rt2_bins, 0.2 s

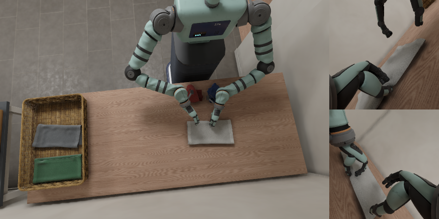R 506 -86 83, 39 18 -90, 81 38 43, 59, tips 12 4 105, 18 75 105, 3 75 105. L 533 34 17, 40 -13 -91, -86 28 -42, 12, tips 13 -27 104, 18 -51 106, 3 -52 106. Base. Camera 651 -268 1186, -20 1 -98, 9 100 -1

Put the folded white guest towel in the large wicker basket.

0 128 128 128 128 128 128 68 128 128 128 128 128 128 128 128 128 129 128 128 128 128 128 240 128 127 128 128 130 128 128 130 128 128 128 128
